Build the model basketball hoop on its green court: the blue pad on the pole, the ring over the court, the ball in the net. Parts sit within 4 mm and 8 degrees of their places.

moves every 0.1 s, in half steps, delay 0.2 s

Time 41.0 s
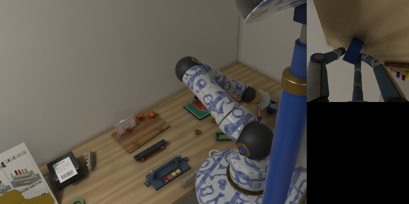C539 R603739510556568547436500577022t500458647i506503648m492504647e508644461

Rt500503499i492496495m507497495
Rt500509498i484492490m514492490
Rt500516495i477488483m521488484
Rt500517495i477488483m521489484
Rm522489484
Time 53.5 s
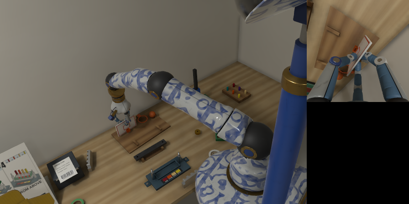C539 R429732497497600505439495579011t500490647i511507648m485509646e484641438

Rm505497500
Rm504497500
Rm505497500
Rt500503499i496497498m505497497
Rt500509496i488492493m511493492
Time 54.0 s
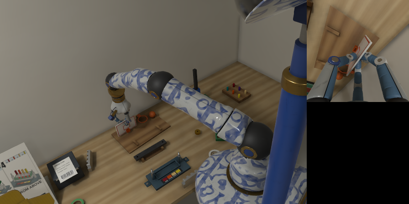C539 R429732497497600505439495579008t500488646i510507647m490506647e484641438

Rt500515492i482489487m516489487
R500496500t500515491i483489488m515489489
R500484500t500515491i485490489
R500470500i486490490
R502460500i486489490m513489490
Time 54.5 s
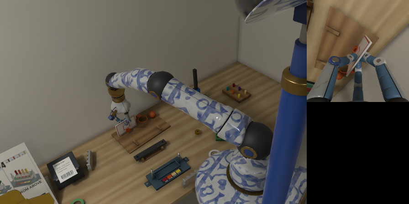C539 R429731497497600504439495579000t500490645i506505644m494505644e484641438

R502452500
R510440503
R524430507
R551432513498502500500e525446492
R575438521
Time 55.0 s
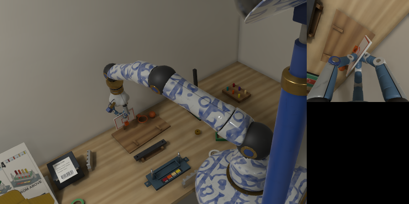C539 R431718497497600505439494579000t500490645i506505644m494504644e486635437

R585442523498502498500t500515491m512488491
R591442526498502498500
R591444524496502498500
R591444524496504498500i487488490
R591444526
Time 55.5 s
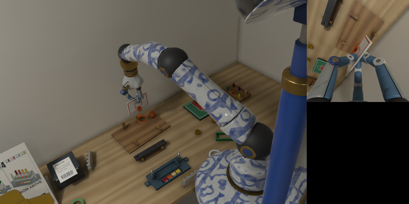C539 R449704502497600504440495580000t500490645i506504644m494504645e496619435

R591446526498502498500
R590448528498502496500
R590450530498504498500
R590456534498504498500t500516491i488488490m511488491
R594460538
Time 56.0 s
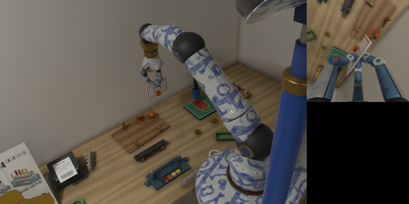C539 R476688510499600501442498582000t500490646i506504645m494504645e509608436

R594466542498502498500
R595470544498504498500
R595476546498504498500
R593482548498502498500
R589484550498502498500t500517490m510487491
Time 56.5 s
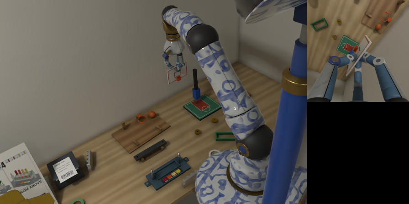C539 R501678520500600500445500584000t500489646i506504645m494504645e519606440

R583490547
R568504536500502500500
R547518525500502500500
R525520514
R508518506i489488491m509487492
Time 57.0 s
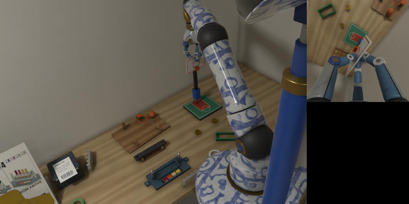C539 R523676531500600498446501584000t500489646i506504644m494504645e528611450

R502512500
hold
R500502500
hold
hold
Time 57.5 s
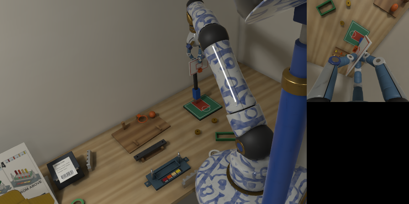C539 R525680533500600498447502585000t500489646i506504645m494504645e529612452

hold
R500500500
R500504500t500518489i490488491m508487492
R498508498500500498500
R498510498500498498500
R498510498
R498512500
R500512500i491488492m507487493
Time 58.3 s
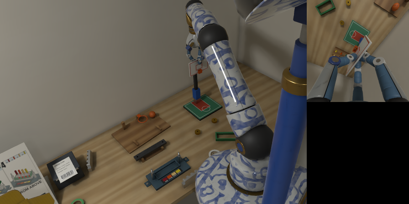C539 R524682532501600499446502584000t500489646i506504644m494504645e529613452

R500512500
R500510500
R500510500
R500510500
R500510500
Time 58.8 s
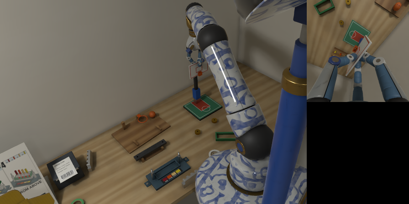C539 R524685532501600499446502584000t500489646i506504645m494504645e528613452

R500512498
R500512498
R500510500
R500510500t500519488i492487492
R500510500
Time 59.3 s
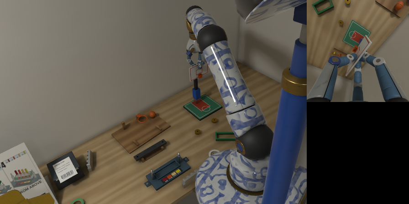C539 R524688532501600498446502584000t500489646i506504645m494504645e528613453

R500510500
R500510500
hold
R500500500
hold
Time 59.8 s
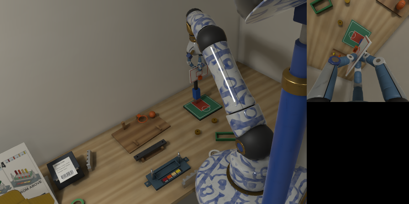C539 R524691532501600499446502584000t500489646i506504645m494504645e528614453

hold
Ri493487493m506488494
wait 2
R500498500t500517490i491491494m508492495
Rt500508496i497495498m503495498
R500498500t500499500i500500499m500499500
R500494500t500499500i501500500m499500500
R500484500t500499500i501501500m498501500
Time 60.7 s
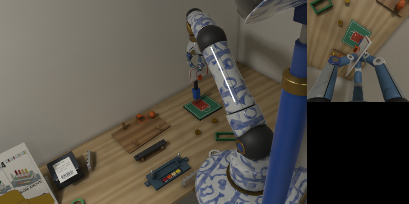C539 R524691532501600499446502584001t500489646i506504645m494504645e528614453

R500472500t500499499i502501499m498501499
R498454498t500497499i503501499m496502499
R488442495t500489500i511505501m489506501
R459454479500498500500t500484501i515508502m485508502
R428476461502496500500t500482501i518510502m482510502
